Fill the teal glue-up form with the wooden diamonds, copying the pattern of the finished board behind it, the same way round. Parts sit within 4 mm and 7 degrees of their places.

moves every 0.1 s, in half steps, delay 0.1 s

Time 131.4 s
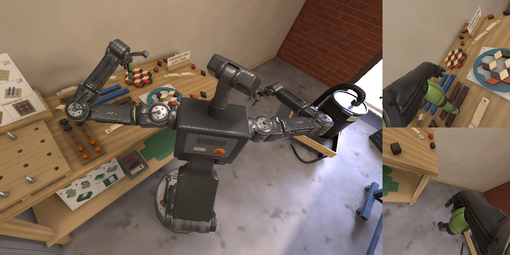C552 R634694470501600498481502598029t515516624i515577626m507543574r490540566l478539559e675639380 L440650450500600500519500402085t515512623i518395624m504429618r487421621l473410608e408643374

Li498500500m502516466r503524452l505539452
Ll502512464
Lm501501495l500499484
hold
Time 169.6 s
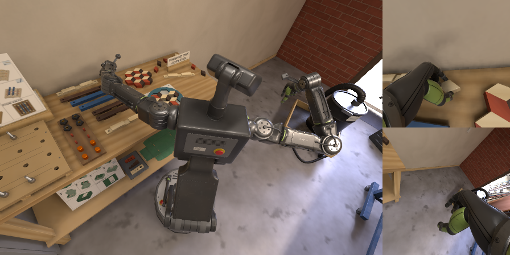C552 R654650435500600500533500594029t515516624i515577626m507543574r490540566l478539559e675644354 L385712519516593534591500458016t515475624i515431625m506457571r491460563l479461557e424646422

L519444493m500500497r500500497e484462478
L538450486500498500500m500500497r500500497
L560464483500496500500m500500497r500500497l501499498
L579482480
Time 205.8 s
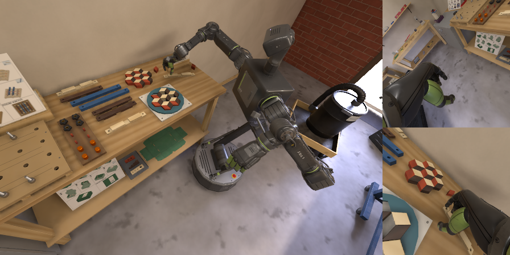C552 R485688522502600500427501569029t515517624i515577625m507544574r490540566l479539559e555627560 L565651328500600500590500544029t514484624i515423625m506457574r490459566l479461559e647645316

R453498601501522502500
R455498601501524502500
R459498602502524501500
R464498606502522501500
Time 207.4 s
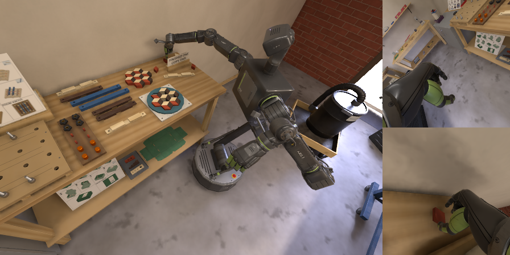C552 R478707598500600500485500599029t515517624i515577625m507544574r490540566l479539559e557639563 L565651328500600500590500544029t514484624i515423625m506457574r490459566l479461559e647645316

R504498499500502500500
R502498499
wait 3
R501496496
hold
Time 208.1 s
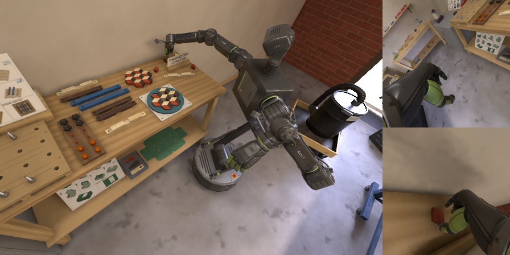C552 R478707598500600500486500599029t515517624i515577625m507544574r490540566l479539559e557639563 L565651328500600500590500544029t514484624i515423625m506457574r490459566l479461559e647645316

hold
hold
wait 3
R501508498
R501518496
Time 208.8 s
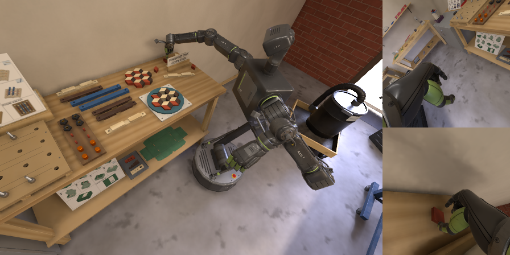C552 R478707597500600500486500599029t515517624i515577625m507544574r490540566l479539559e556639563 L565651328500600500590500544029t514484624i515423625m506457574r490459566l479461559e647645316

R501524496t500505500i500495500r500500499
R501524498r501500500
R500516500t500501500i500498500
R502506501t501505499i501495499m500500499r500500499l500500499
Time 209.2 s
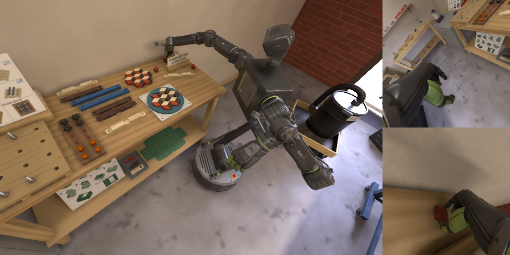C552 R478713597500600500486500599023t515521624i515573625m507544574r491540566l479539559e555641562 L565651328500600500590500544029t514484624i515423625m506456574r490459566l479461559e647645316

R502500499t500504500i500496500m499500500r499500500l500500501
Rl500500501
Rt500499500i500501500m500500501
Rt500503499i500496499m501500500l500500499
Rt501508498i501491498m500500497r500500497l500500497
R502486501t501512498i501488498l501500497e498488499 Le500498500
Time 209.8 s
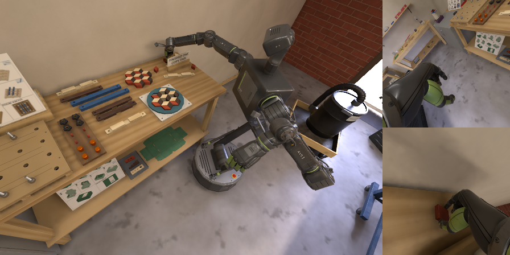C552 R478713597500600500486500599018t515524624i515570625m507544574r490540566l479539559e555641562 L565651328500600500590500544029t514484624i515423625m506457574r490459566l479461559e647645316

R501470498m500500497r500500497
R494452492t500512498i501489498m500500497r500500497l501501497
R488440486i501488497m500500497
R474428469500498500500t501513497m500500497r500500497l500500498
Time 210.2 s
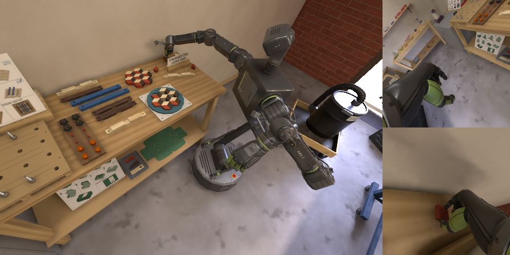C552 R477708596500600500486500599017t515525624i515569625m506544570r490540562l479540556e556639562 L565651328500600500590500544029t514484624i515423625m506457574r490459566l479461559e647645316

R461424450m500500497r500501497l500500498
R451448427500498500500
R452480410m500500497r500501498l500501498
R464498399501498498500e463492457
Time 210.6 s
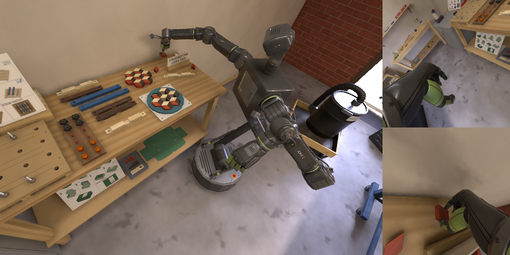C552 R469694586500600500484500599016t515525624i515569625m506544566r490540559l479540553e550634557 L565651328500600500590500544029t514484624i515423625m506457574r490459566l479461559e647645316

R478500393t501510498i502490498m500501498r500501498l500501498e475486465
R493498391500498500500m500501499e482486476
R504496397499498502500t499490503i499509503m500500511r500499509l501498508e488488484
R507498435i498510503m500499511
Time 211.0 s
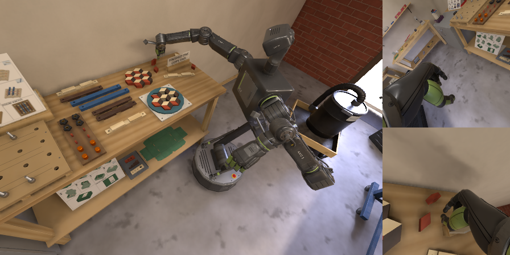C552 R464694560500600500483500599000t516538622i517556623m506544564r490541557l478541551e544631549 L565651328500600500590500544029t514484624i515423625m506456574r490459566l479461559e647645316

R504498478
R502498501
hold
R502498501500500500500
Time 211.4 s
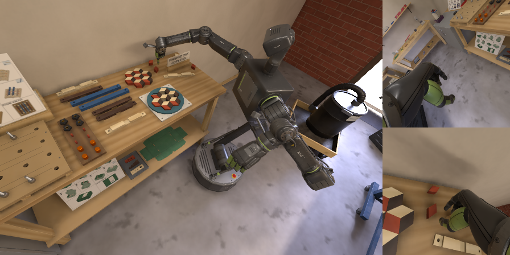C552 R465694555500600500483500598012t515528624i515566625m506543574r490540566l479539560e543631549 L565651328500600500590500544029t514484624i515423625m506456574r490459566l479461559e647645316

Rt500490500i500510500
Rt500489500i500511500
hold
hold
